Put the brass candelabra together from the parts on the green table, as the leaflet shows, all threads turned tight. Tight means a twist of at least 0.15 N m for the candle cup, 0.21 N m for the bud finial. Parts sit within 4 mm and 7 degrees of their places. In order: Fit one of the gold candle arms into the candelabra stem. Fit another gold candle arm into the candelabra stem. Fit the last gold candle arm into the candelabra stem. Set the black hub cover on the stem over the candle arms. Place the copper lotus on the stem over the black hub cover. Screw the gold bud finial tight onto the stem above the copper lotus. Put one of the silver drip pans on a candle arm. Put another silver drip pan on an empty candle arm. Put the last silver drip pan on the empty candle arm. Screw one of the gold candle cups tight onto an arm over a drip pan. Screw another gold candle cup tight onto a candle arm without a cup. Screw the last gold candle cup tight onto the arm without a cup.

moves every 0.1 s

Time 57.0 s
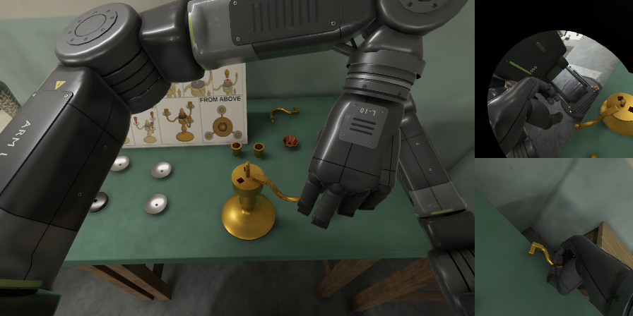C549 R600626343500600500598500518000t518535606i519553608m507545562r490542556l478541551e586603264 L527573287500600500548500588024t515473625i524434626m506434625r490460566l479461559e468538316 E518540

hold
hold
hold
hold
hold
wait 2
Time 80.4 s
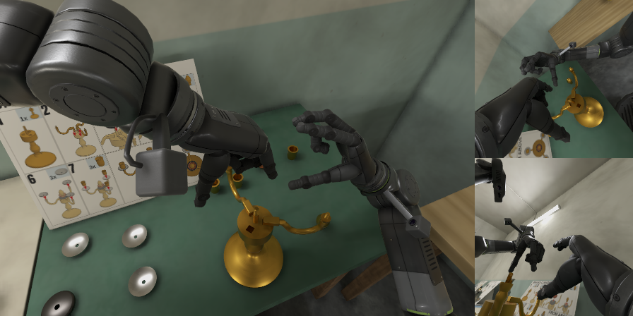C547 R522573311400500492498402520096t515489623i524605624m506605625r490541566l478539560e579630244 L499574298500600500409500458070t515512623i516397625m506456574r490460566l479461559e399516284 E509538

Rt500499500
hold
hold
Rt500511501i500492501m500494500 L500499505500499500500t500491501i499505500
Rt500512501i500487501m500489500 L501499512500497500500t500485501i499511500
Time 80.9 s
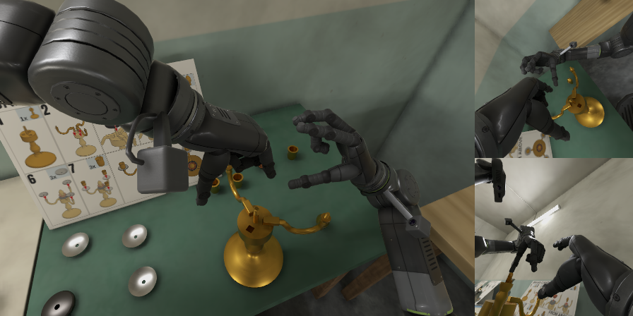C547 R522573311400500492498402520093t515494624i524601625m506603625r490541566l478539560e579630244 L499574299500600500410500457063t515507624i515402626m506456574r490460566l479461559e399516284 E509538

Rt500511500i500486500m500487500 L501500525500494500500t500485499i500510500e505500504
Rt500511500i500488500m500488500 L501500536500492500500t500489493i500506498e507500506
Rt500513500i500488500m500488500 L501499547500489500500t500489486i500507490e509501508
Rt500514500i500487500m500488500 L501499555501487500500t501490485i501512483e512502511
Rt500512500i500488500m500488500 L502499559501486500500t501490489i501511484e516503513
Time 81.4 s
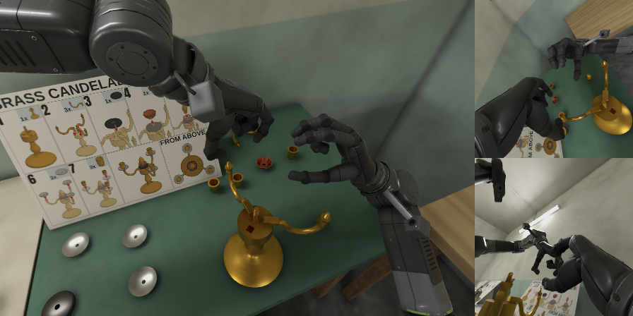C547 R522573311400500492498402520053t515513624i524579625m506583625r490541566l478539560e579630244 L499574321499600500418499443033t516486610i516421613m506456574r490460566l479461559e402517288 E509538

Rt500510500i500488500m500488500 L502499560501487500500t501488494i501509491e518503514
Rt500509500i500489500m500488500 L502503558500487500500t501490498i501510498e520504515
Rt500509500i500495500m500489500 L501507557501486500500t500496499i501510500e521504515
Rt500507500i500496500m500495500 L501516553501486500500t501496500i501505500e522508517
Rt500502500m500497500 L501524549501486499500t501500500e522511517
